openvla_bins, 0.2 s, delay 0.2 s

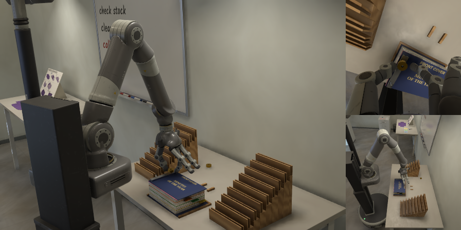R -8 236 1839, 11 96 25, 84 4 -54, 34, tips 0 -30 175, 30 120 161, 0 27 178, -30 124 157. Base. Camera 861, -6 -96 -28

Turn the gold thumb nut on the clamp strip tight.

128 128 128 123 49 106 57 128 128 128 128 127 129 128 128 128 128 128 128 128 128 128
